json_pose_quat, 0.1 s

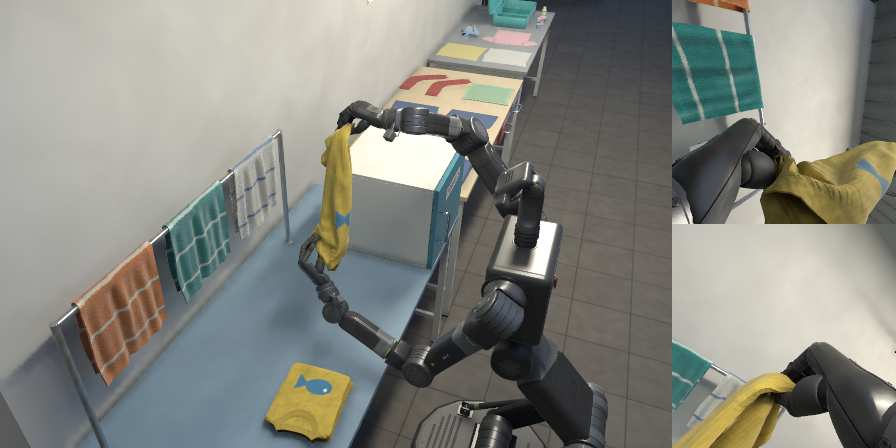R 561 -8 702, 71 -3 -71, 71 -4 71, 2, tips 15 37 125, 22 54 127, 2 54 128, -12 47 122, -28 49 109. L 597 113 381, 9 -72 69, -86 -41 -31, 0, tips 12 -43 124, 22 -48 125, 4 -52 126, -13 -47 122, -28 -49 109. Base. Camera -47 1368 1439, 34 -74 -58, -91 -41 -2
{"right": {"position": [0.561, -0.008, 0.702], "rotation": [0.276, 0.669, 0.637, 0.264], "gripper": 0.002, "thumb": [0.015, 0.037, 0.125], "index": [0.022, 0.054, 0.127], "middle": [0.002, 0.054, 0.128], "ring": [-0.012, 0.047, 0.122], "little": [-0.028, 0.049, 0.109]}, "left": {"position": [0.597, 0.113, 0.381], "rotation": [0.441, 0.233, -0.320, 0.805], "gripper": 0.000, "thumb": [0.012, -0.043, 0.124], "index": [0.022, -0.048, 0.125], "middle": [0.004, -0.052, 0.126], "ring": [-0.013, -0.047, 0.122], "little": [-0.028, -0.049, 0.109]}, "base": [0.000, 0.000, 0.000]}

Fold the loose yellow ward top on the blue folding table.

{"right": {"position": [0.563, -0.033, 0.690], "rotation": [0.274, 0.665, 0.642, 0.266], "gripper": 0.000, "thumb": [0.022, 0.085, 0.097], "index": [0.018, 0.024, 0.111], "middle": [0.006, 0.033, 0.117]}, "left": {"position": [0.595, 0.118, 0.393], "rotation": [0.408, 0.235, -0.387, 0.793], "thumb": [0.022, -0.087, 0.095], "index": [0.018, -0.023, 0.111], "middle": [0.005, -0.036, 0.118], "ring": [-0.013, -0.048, 0.122], "little": [-0.027, -0.050, 0.109]}}
